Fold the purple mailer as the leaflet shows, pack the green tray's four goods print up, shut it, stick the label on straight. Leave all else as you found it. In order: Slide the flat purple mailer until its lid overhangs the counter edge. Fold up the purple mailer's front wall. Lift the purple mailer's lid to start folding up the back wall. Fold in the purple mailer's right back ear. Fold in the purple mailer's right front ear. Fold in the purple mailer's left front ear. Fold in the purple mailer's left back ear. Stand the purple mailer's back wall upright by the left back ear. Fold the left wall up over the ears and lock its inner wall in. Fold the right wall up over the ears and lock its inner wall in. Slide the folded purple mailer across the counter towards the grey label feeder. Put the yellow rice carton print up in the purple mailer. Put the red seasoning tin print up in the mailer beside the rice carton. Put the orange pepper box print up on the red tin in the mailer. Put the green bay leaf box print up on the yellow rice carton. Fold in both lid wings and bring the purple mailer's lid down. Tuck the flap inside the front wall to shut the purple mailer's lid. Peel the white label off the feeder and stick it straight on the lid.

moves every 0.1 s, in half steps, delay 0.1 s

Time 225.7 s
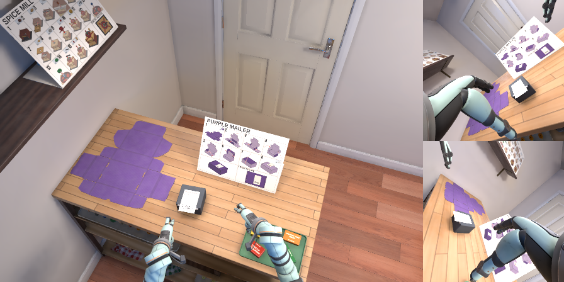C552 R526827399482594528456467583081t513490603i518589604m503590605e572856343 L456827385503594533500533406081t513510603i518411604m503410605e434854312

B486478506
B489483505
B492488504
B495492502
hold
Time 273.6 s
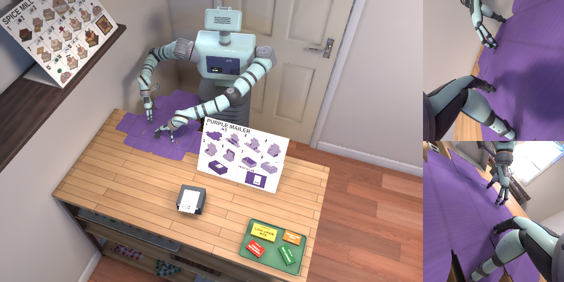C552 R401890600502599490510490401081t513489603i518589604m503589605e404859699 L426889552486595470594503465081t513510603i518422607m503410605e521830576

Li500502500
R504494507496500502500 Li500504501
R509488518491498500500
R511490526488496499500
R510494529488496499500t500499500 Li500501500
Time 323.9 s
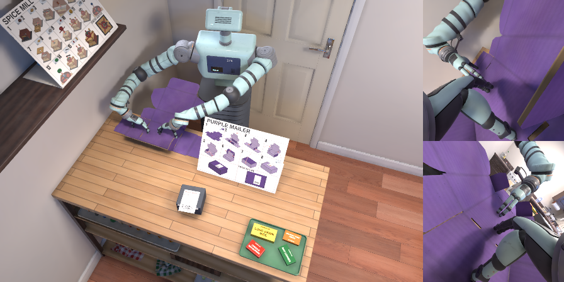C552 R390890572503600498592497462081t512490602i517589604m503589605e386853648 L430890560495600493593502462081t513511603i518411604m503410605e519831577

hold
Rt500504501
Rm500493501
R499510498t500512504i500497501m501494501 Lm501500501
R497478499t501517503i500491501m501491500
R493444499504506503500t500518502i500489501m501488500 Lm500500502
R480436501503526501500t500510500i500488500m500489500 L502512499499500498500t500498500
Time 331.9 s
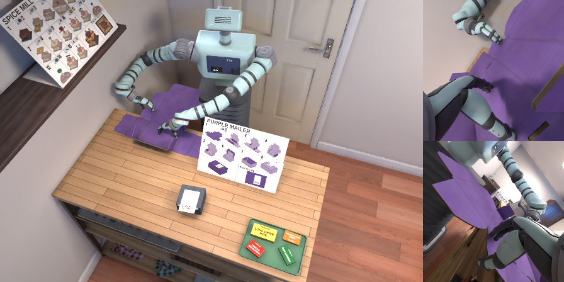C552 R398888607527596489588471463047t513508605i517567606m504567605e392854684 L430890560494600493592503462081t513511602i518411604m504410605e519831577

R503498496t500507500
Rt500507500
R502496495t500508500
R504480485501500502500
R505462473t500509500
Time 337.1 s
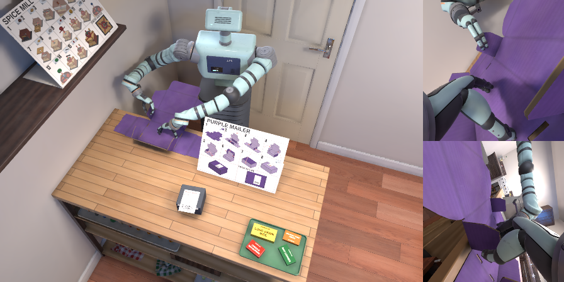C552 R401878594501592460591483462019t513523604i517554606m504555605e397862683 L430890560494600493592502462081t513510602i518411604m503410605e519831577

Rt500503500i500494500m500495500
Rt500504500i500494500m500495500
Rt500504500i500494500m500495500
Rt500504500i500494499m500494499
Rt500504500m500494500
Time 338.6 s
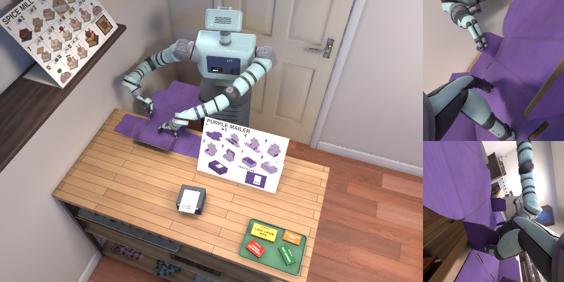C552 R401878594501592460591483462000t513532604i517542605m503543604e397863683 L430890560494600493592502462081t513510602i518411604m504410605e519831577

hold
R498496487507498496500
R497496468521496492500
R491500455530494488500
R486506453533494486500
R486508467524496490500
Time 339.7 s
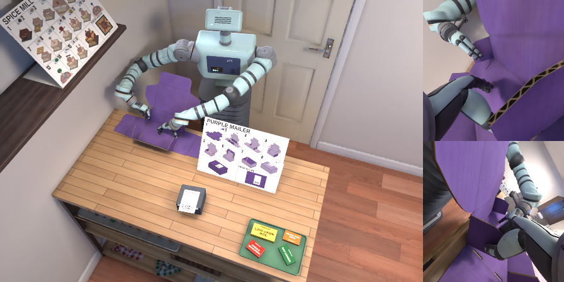C552 R399879585512598484591483463000t513532604i516542605m504543604e385852667 L430890560494600493592502462081t513510602i518411604m503410605e519831577

hold
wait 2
L502472499t501487503i500510501m500506500
L503426496t500482502i500515501m500511500
L506398495502496499500t499484501i500515501m501510499e518430473
L513398496502488499500t499489500i500513501m500511500
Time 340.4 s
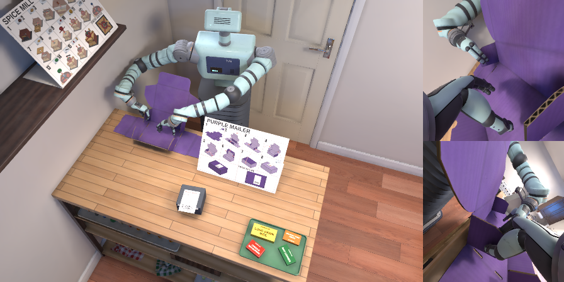C552 R398880584513598484591482462000t513533604i516542605m504543604e385852667 L430880559495600493593502462064t513497605i518422605m503418605e521826574

L526426489504470498500t500494500i500506500m500512500
Rt500518492i500484493m500496499 L534458479506454499500t500499500i500505500m500511500
L536474473506446499500t500499500i500503500m500505500
L536480473508444498500t500496500i500505500m500502500e522422496
L537480475508444498500t501479496i499515498m500506499e511416508
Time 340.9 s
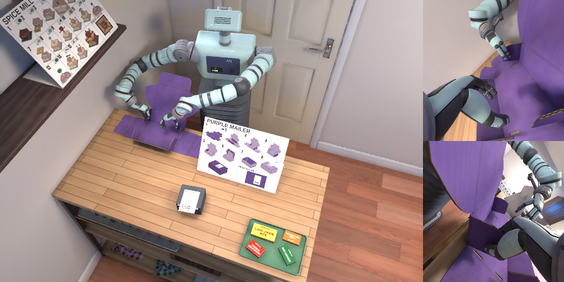C552 R398879585512598484591483463000t513533604i516542605m503543605e385851667 L436865555498600495600502494045t513489605i518432605m503432605e530807567

L537482475507442496500t500499500i500502500m500501500e505424515
Re505510497 L540490478505442497500i500496500e495430527
L543500479504444498500e482434536
L545508478504444496500e480450537
L545510478504442496500e484470526
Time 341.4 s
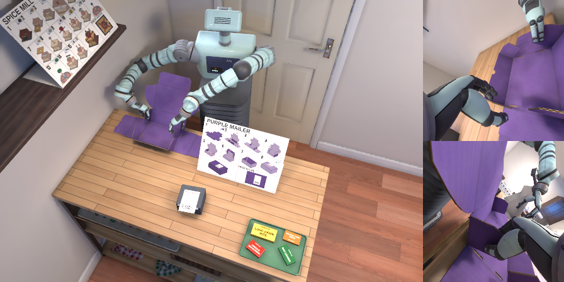C552 R398879585512598484591483463000t512533604i516542605m503543605e386852667 L448863547501600501586498551040t513486605i518434605m503433605e531784572

L545512478503442496500t500501500e493486512
L546512480502442495500e502500499
L546512480502444495500e507514488
L541512480503448496500e511516486
L526506489502466499500e504514489
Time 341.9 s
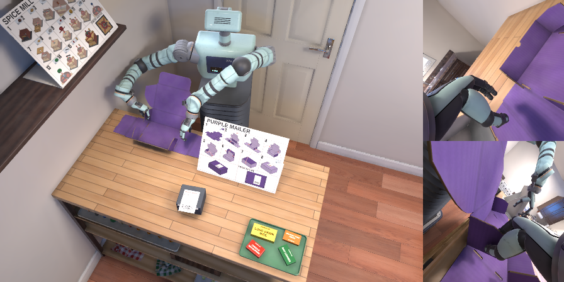C552 R398879584512598484591483463000t512533604i516542605m503543605e386852667 L460867541503600506547494588042t513488605i518433605m503433605e531780575

hold
hold
L501498502
hold
hold
L504496503
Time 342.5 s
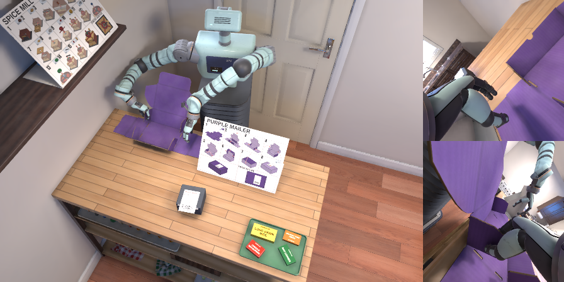C552 R398879584512598484591483463000t512533604i516542605m503543605e386852667 L462868540503600506538493592042t513488605i518433605m503433605e532782573

hold
hold
hold
L502498504e509516487
Le528538466
L503498501e536558455
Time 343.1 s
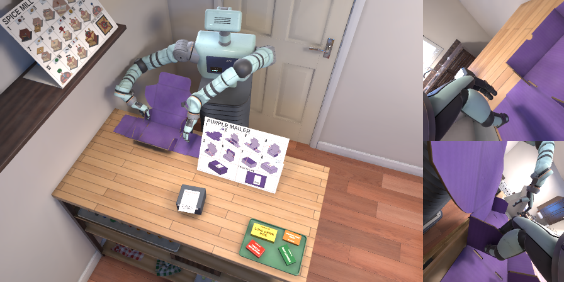C552 R398879584512598484591483463000t512533604i516542605m503543605e386852667 L462868540503600506538493592042t513488605i518433605m503433605e533783572

Le534572456
Le532578462
Le540606455
L504498498500500500500e531600472
Le513574487
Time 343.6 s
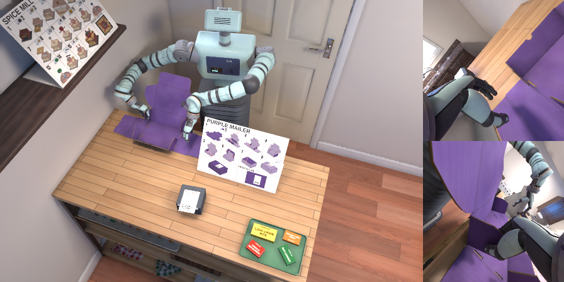C552 R398879584512598484591483462000t512532604i516542605m503543605e386852667 L462868540503600507538493592042t513488605i518433605m503433605e543801562

L501498502
hold
hold
hold
R498506492505498497500 L504524489503498505500
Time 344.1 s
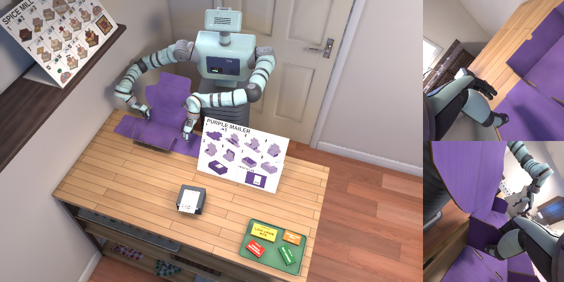C552 R398879584512598484591483463000t512532604i516542605m503543605e386852667 L462868540503600507538493592042t513488605i518433605m503433605e545810560

R496510482512496496500 L505552478504496512500
R494512479515496495500 L502560472504498513500
R492514479515496495500 L498554470504498513500
R494516483515496495500 L496544469504498512500
R496518487515496495500i499483492 L495534471502500508500
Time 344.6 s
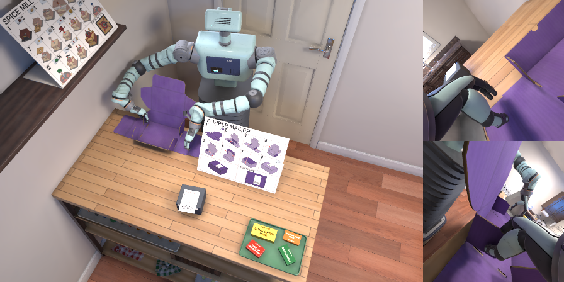C552 R397882580517598496591483463000t513533604i516542606m503543605e384850658 L462880534494599510536493593042t513488605i518433605m503433605e547821559

R496520488515496495500 L497530479502500504500
R497520490515496495500 L499528489
R498514496509498496500 L501516497499500503500
hold
R502504504
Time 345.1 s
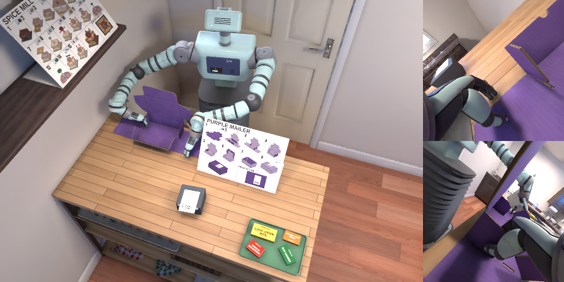C552 R395886577523597510591482463000t514533604i519543606m503543605e383848648 L461889529490599512537493593042t513488605i518433605m503433605e546827560

hold
hold
Rt498517493i497484492 L501498502
Rt498515494i497486493m501497498 L504498507502498499500
Rt498513495i498487494m501498498 L508498516
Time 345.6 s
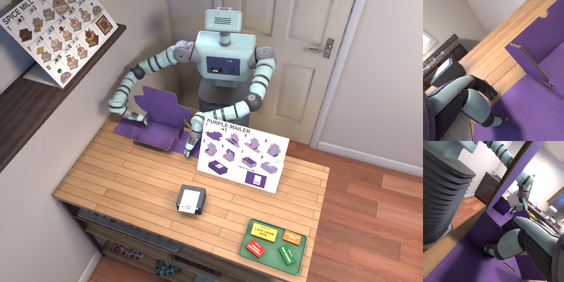C552 R395886577523597510591483463000t514533604i519543606m503543605e383848648 L461889529490599512536493593042t513488605i518433605m503433605e546828560

R508504512498500501500t498512495 L510498520
R514504529498504501500t497511496i498487495 L506498521500506500500
R519504542500508500500t500510496i502486494 L502498521500510500500
R521504548500510500500t501510497 L502496521500510500500
R523502547500510500500i499488495 L502496521500510500500
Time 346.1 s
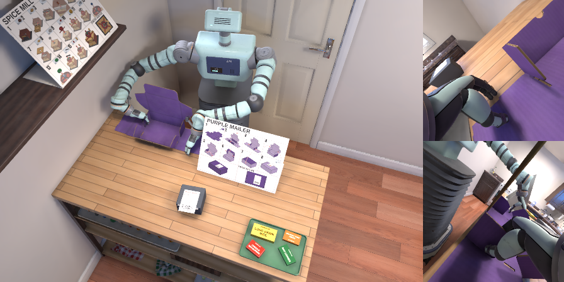C552 R398886583523597509590483459000t511532603i516542605m504544605e383848655 L462889534491599512540492591042t513488605i518433605m503433605e548827560

R522502545500510500500i501487494m499498499 L503498519500510500500
R519504538500508500500 L502498517502508499500
R515504530500504500500i497490495 L502496513502506499500
R510502520499502498500t502510496i498490496 L500496509500504500500
R505502511
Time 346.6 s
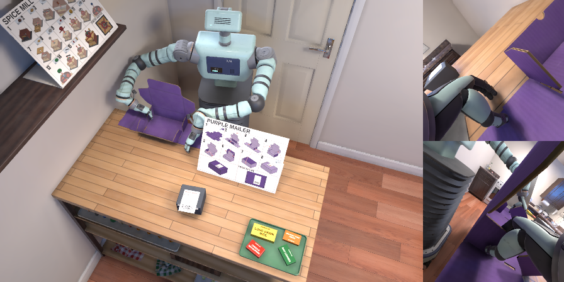C552 R402886592523597507586483452000t510532604i517542605m503544605e384848668 L462889538492599514547492588042t513488605i518433605m503433605e550827559

Rt503510497i500489495m501497499
L503498501
hold
L519488502493498512500
L547472501482492531500
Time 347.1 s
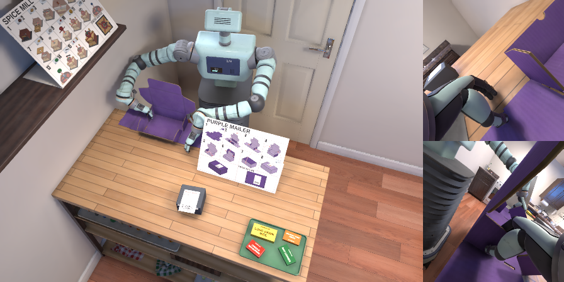C552 R402886593524597507586482452000t511532604i520541605m504544605e384848669 L462889538491599513547493588042t513488605i518433605m503433605e550827559

Rt503510497i497490496 L564470522482490536500
L563482560491494522500
L553494585495498509500
L544500594499500503500
Rt504510496 L538502595e521516505
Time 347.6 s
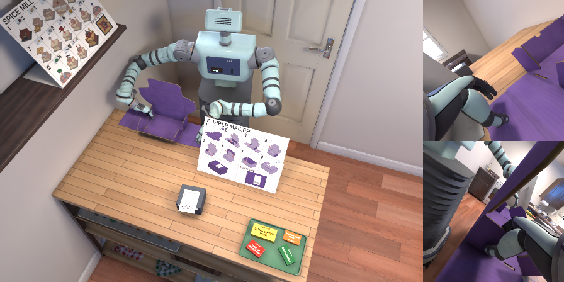C552 R402886593524597507586482452000t511532604i520542605m504545605e384848669 L477884551470595501542513590042t513488605i518433605m503433605e571833558

L536502591e510516506
Ri497489495 L529510573e505522506
L519522542
L507524514
L500518496
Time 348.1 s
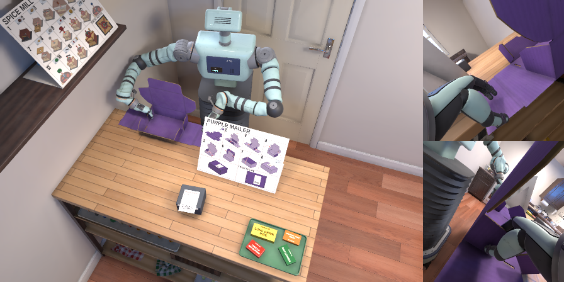C552 R402886593524597507586482452000t513532604i522541605m504544605e384848669 L484888569470595501542512590042t513488605i518433605m503433605e575839560

Rt504511497i494490495 L496508482500504500500
R504502503 L492502470500508500500
R505502502 L490500462500512500500
R507502501 L491498460500514500500
R508502503 L491498464500512500500t499497500
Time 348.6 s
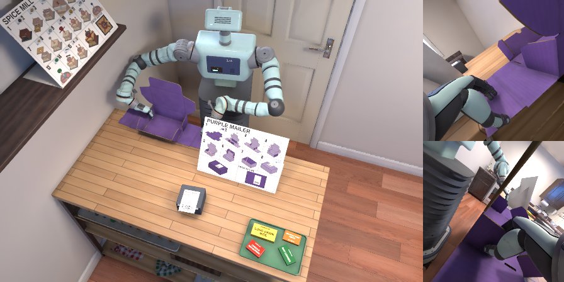C552 R402886593524597507586482452000t513532604i519542605m504545605e384848669 L482889564470595503547512588044t514490605i518433605m504434605e576837559

L493498472500510500500e499478494
R506502504 L496498482498508501500t497497500
L500496491
Lt496497499
Ri497487494m500496498
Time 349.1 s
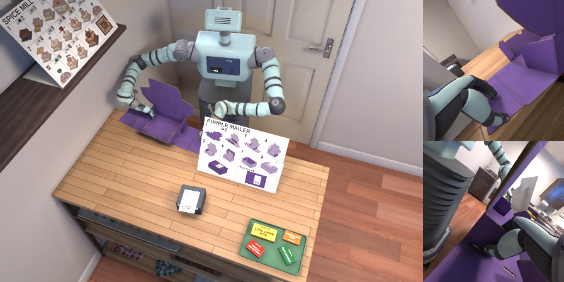C552 R403886593524597507586482452000t513532604i519542605m504545605e384848670 L480889557471595505554512583042t514488605i518433605m503433605e577833558

hold
L501498502t498500500e502516504
Le508542512
Lt500501500e512560521
L501498502500500500500e512564523
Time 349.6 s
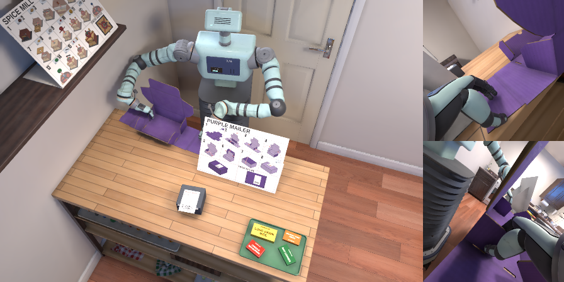C552 R403886593524597507586482452000t513532604i518542605m503544605e384848670 L480889557471595505554512583040t511486604i518433605m503433605e578837559

Lt501502500e506544517
hold
Lt501502501
hold
Lt501500500
L503496501t501502500i500498500m500498500
L498470496504500504500t501508500i500493500m500493500
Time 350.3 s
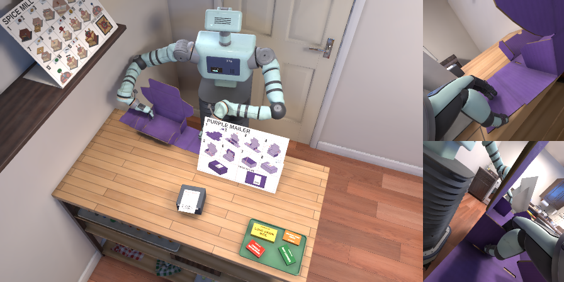C552 R403886593524597507586482452000t513532604i517542605m503544605e384848670 L480889557471596505554512583042t512488605i518433605m503433605e579846563

L489440492510500511500t501514500i500488500m500488500
L479440484521502521500t500513500i500487500m500487500
L470458479534502532500
L466466477539502539500i500496500
L465468475539504539500
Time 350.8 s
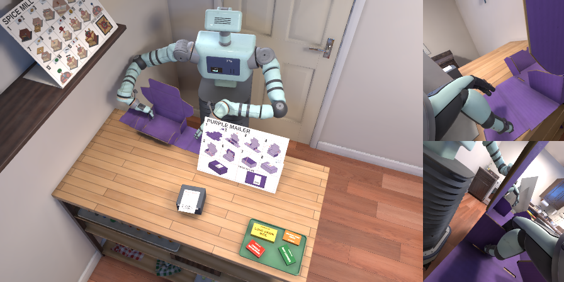C552 R403886593524597507586482452000t513532604i517542605m503544605e384848670 L475878554457588521553506584070t513502605i518419605m503420605e581842561

R504502503 L461470479539504539500
L453470485540502540500
L445470493540502540500
L440470501539502539500
L438472501539502539500
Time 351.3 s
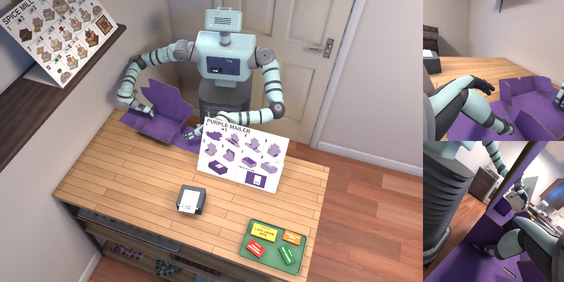C552 R403886593524597507586482452000t513532604i517542605m503544605e384848670 L461869550431552551556494582072t513503605i518418605m503418605e577845562

L436474502539502539500
L432488498530500530500
Rt505510496 L430506494520500519500
R504502503 L448520503510500511500
L474528515
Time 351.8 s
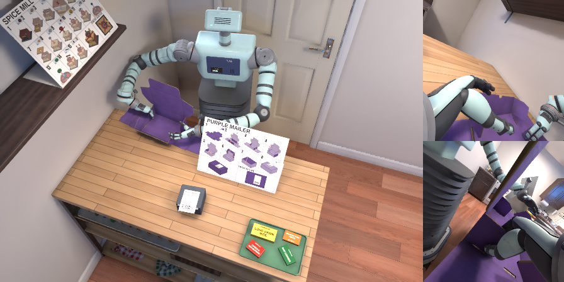C552 R403886593524597507586482452000t513532604i517542605m503544605e384848670 L442863549423512562561486578072t513503605i518418605m503418605e557858570

L499518525
R505502502 L515502535
L519496539500500500500
L521500539
L518506536497502504500
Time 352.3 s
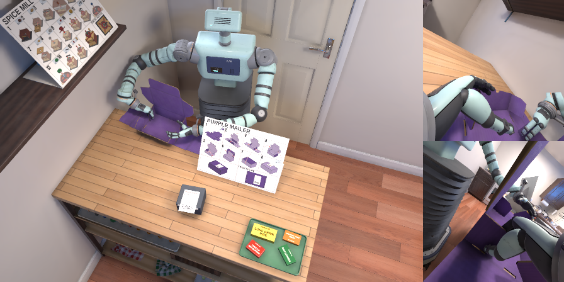C552 R403886593524597507586482452000t513532603i517541605m503544605e384848670 L440867556422510562560486578073t513503605i518418605m503418605e558862572

L516510532494502505500
L515512530492502506500
L511514528488502508500
L509516522486502512500m498501500
R504504503 L507518514483504515500
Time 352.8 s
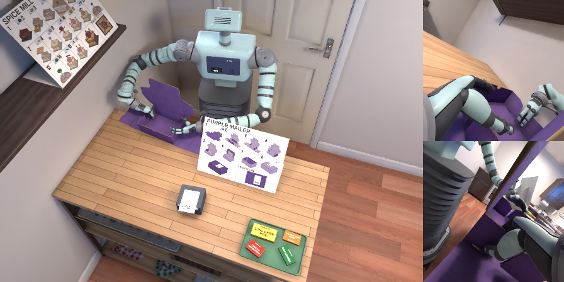C552 R403886593524597507586482452000t513532603i517541605m503544605e384848670 L444870564422511562562495579073t513503605i518418605m505418605e563867576

L504516509481504516500
L499514507485502514500m497500500
L494512510491502509500
L488508512t492501500
L489508510t489502499
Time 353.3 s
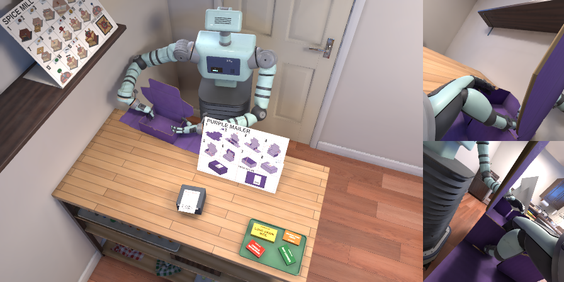C552 R404886593524597507586482452000t513532603i517541605m503544605e384848670 L445874567422510562563514576070t521502605i518418605m504419605e559878589

Lt488502499
Lt486502499
Lt485502499
Lt483503499
Re513528498 Lt482502498
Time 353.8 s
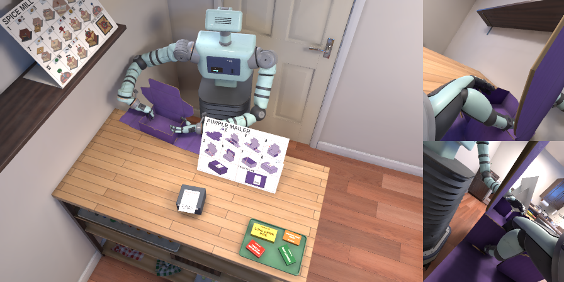C552 R404886593524597507586482452000t513532603i517541605m503544605e384848669 L444874568423510563563514576071t522502605i518418605m504418605e558878588

Re526554494 L496508506t480502498
Re530562489 Lt479501497
Re533560486 Lt478502497
Lt476502497
Re511518495 Lt476502496
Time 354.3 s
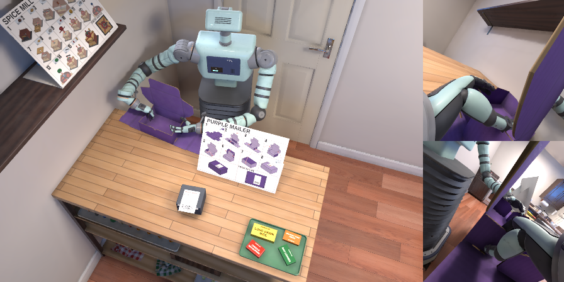C552 R404886593524597507586482452000t513532603i517541605m503544605e390860667 L443873568423510563564513576071t519502605i518418605m503418605e558878588

Lt475502496
Lt474501495
hold
R500498500 Lt475502495
L500512504
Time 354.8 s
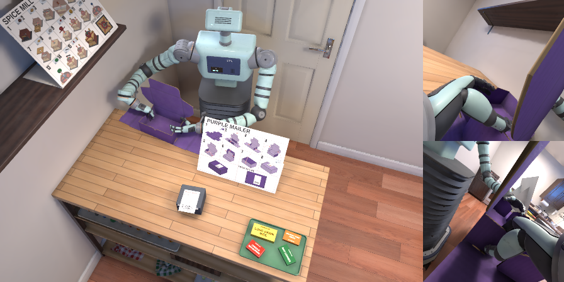C552 R404886593524597507586482452000t513532603i517541605m503544605e391862666 L443873568423510563563512576071t517502605i518418605m503418605e558877587

Lt478503496
hold
R500498500 Lt479503496m500500499
Lt479503496
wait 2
Rt505510497i499489495 Lm500500501
Rt502505499i500495498m500498499 L500510504497500504500t479503496
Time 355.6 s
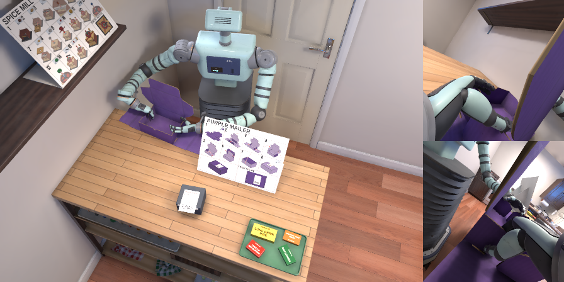C552 R404886593524597507586482452000t513532604i517541605m503544605e391862666 L443873568423510563563512576073t518504605i518418605m503418604e558877587

Rt500499500i500501500m500501500 L500510504499500503500
L502510504501500502500
R500492500t500498500i500502500m500502500 Lt481503496m499501500
R493464499t500498500i500502500m500502500
R486436498501502502500t500497500i500503500m500504500 Lm498501500
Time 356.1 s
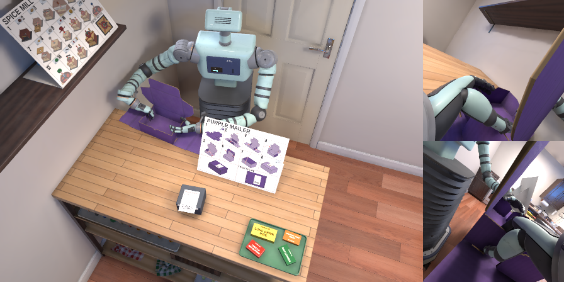C552 R403886593524597507586482452002t513530604i518543605m503546605e391861666 L443873568423510563564510577073t516504604i518418605m504418605e559877586

R478426500502510504500t500491500i499513499m500511500 L503510505499500503500t486503497
R470432503500522504500t500485501i500520499m500515500 Lt485502497
R465452511500536509500t500481500i500523499m500517500e498486532 Lt490503498
R461470517500548513500t500480500i500520500m500519500e511502544 Lt488502498
R460478518501554515500t500480500i500517500m500519500e515504548 Lt493503498m497501500
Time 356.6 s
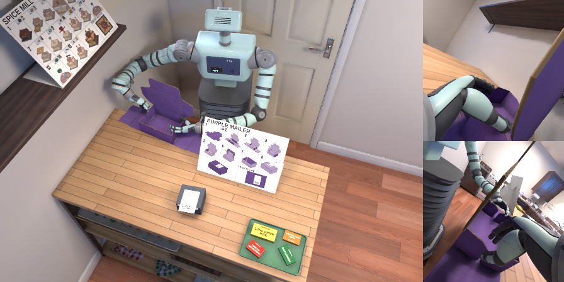C552 R396870593520598504578487438033t513516605i518562605m503561605e386851670 L443873568423510563564510577073t515504604i518418605m504418605e559877586

R459482520501554515500t500481499i500516501m500519500e516504546 Lt489502498
R463490525497554513500t500486499i500515500m500517500e524518548 Lt493503498
R466498530494554510500i500510499e536532551 Lt489502498
R469508537489554505500 Lt490502499
R474514542486554503500 Lt490502499
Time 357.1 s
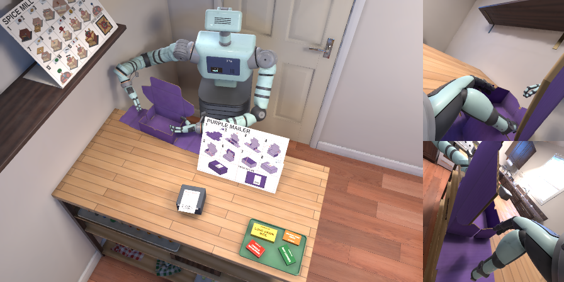C552 R384866600507600494537492407081t513490604i518587605m503588606e392856684 L443873568423510563563510577074t519505603i518418605m504418605e559877587

R477518545484554503500 Lm497502501
R478520546482550504500e585564536 Lt489501499
R489532555473542504500e620584526 Lt490500499
R503544565462532505500e660592512 Lt490499499
R516554573453522510500 Lm496503500
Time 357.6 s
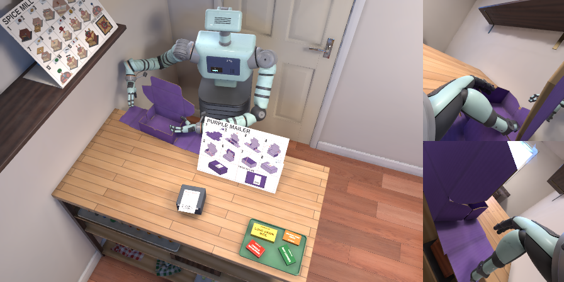C552 R378873612497596474490473404081t512490603i518589604m503589605e416873696 L443873568423510563563511577074t521504603i518418605m504417606e559877587

R523560573450514511500 Lt489499500
R527564573447512510500
R525564568448510512500e623504488 Lt488500500
R516568546457508512500e572494500
R506574521468504507500e530498497 Lt488500499m497503500
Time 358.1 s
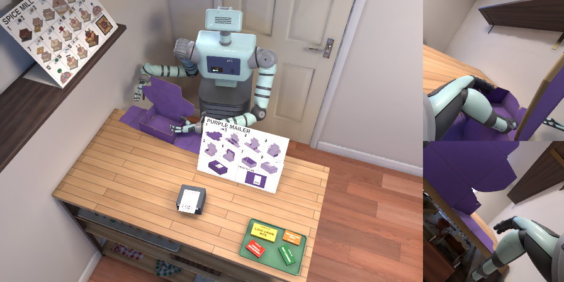C552 R382887630483576437481435427081t512490603i518589604m503589605e462886693 L443873568423510563563511577071t521502603i518418605m503418605e558877587

R501576506476500505500e504502496 Lt487500499
R499572498480500505500e489504496
R496560488485500505500e479506493 Lt487500500
R489546478488500504500e471508492
R481524467495500503500e469506495 Lt487499500
